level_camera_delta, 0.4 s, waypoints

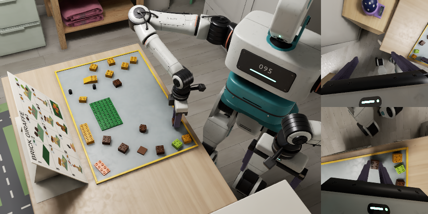R 138 1159 879, 0 100 0, 10 0 -99, 31. L 370 909 482, 0 100 0, -81 0 58, 128. Base. Camera 1193, 5 77 63, 100 -6 0

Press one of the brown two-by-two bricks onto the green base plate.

R432478500500534500489 L500500500 B500500500
